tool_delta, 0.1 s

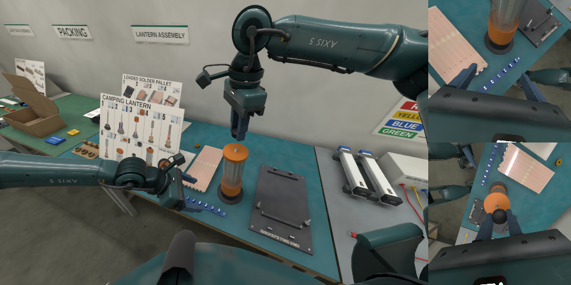R 61 220 305, -1 100 -1, -30 1 95, 29. L -60 428 248, 64 74 18, 27 0 -96, 94. Base. Camera 1280, 0 64 76, 100 0 0

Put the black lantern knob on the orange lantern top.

R503502501500500469495 L521489526492522508500 B500500500
